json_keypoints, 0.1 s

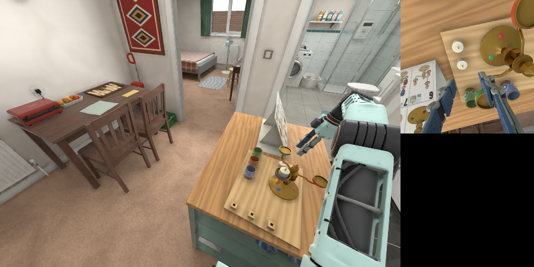R 685 -72 991, 0 25 -97, -100 2 1, 49. Base. Camera -2 171 1509, 70 33 -63, 42 -91 0
{"arm": {"points": [686.0, -102.6, 1107.6, 719.9, -72.9, 991.1, 650.9, -71.5, 991.8]}, "base": [0.0, 0.0, 0.000]}

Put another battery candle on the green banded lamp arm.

{"arm": {"points": [704.3, -100.4, 1051.3, 736.6, -64.4, 936.2, 667.7, -66.7, 936.8]}, "base": [-0.2, -0.1, 0.000]}
